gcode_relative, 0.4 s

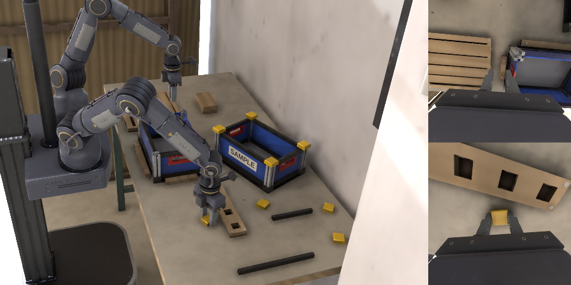R 428 -489 -6, 0 0 -100, 34 -94 0, 36. L 461 97 146, 0 0 -100, -1 -100 0, 26. Base. Camera 6 -1636 1086, 29 79 -54, 95 -32 4

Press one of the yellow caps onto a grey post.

T1 G91 G1 X-0.1 Y-0.4 Z0.6 A0.0 B0.2 C0.0 S0.0
